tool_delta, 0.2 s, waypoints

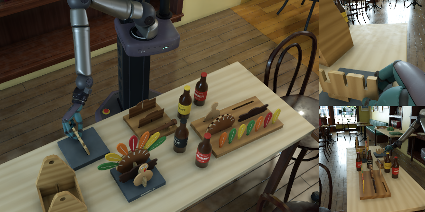R -278 1352 1077, 36 71 -60, -84 -3 -54, 2, tips 18 39 124, 24 58 126, 6 56 124, -10 43 56, -22 42 51. Base. Camera 1401, 4 73 68, 100 -5 0

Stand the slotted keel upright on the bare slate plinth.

R500497501501499500498t495516494i497486495m500492496r500500500l501499501 B500500500
